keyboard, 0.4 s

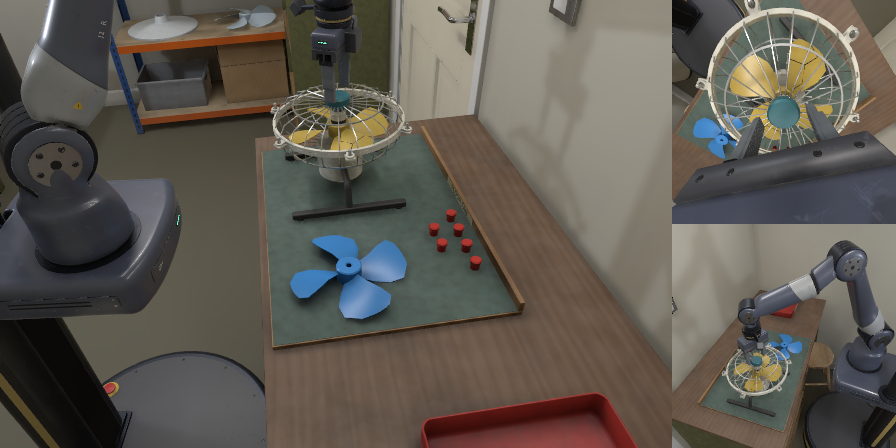R -16 418 913, 0 100 0, 37 0 93, 62. Base. Camera 1465, -3 64 77, 100 4 0

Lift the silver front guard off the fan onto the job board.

> d1 f12
